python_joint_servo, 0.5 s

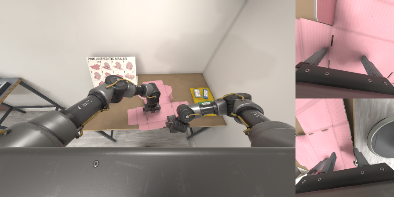R joints 54 29 -108 115 -56 -63 63, 366 -162 44, 36 6 -93, -92 -15 -37, 55. L joints 66 -13 -119 54 -58 -6 -10, 471 -32 15, 0 0 -100, 16 -99 0, 109. Torso joints 897. Base. Head 0 57. Camera 116 0 780, 54 0 -84, 0 -100 0
right.servo_j([0.947, 0.507, -1.878, 2.001, -0.983, -1.096, 1.094])
right.gripper.move(0.055)
left.servo_j([1.160, -0.220, -2.072, 0.942, -1.016, -0.102, -0.170])
left.gripper.move(0.109)
torso.move(0.897)
base.move(0.000, 0.000, 0.000)
head.move(0.001, 1.001)

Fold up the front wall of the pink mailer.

right.servo_j([1.035, 0.567, -1.775, 1.977, -0.989, -0.851, 1.024])
right.gripper.move(0.054)
left.servo_j([1.143, -0.230, -2.085, 0.907, -1.003, -0.091, -0.190])
